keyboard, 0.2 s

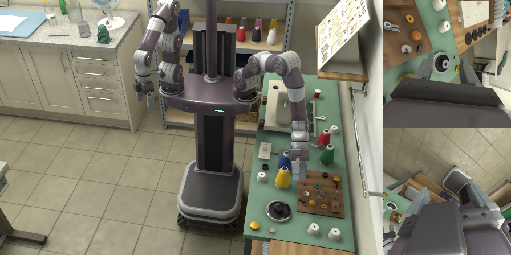R -258 1086 1375, -6 99 -12, -55 7 83, 94. L 402 1262 1056, -5 70 -71, -57 -61 -55, 60. Base. Camera 1418, -3 67 74, 100 4 0

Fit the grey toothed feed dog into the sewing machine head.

L> d5 f6 s3 k3 e7 l3
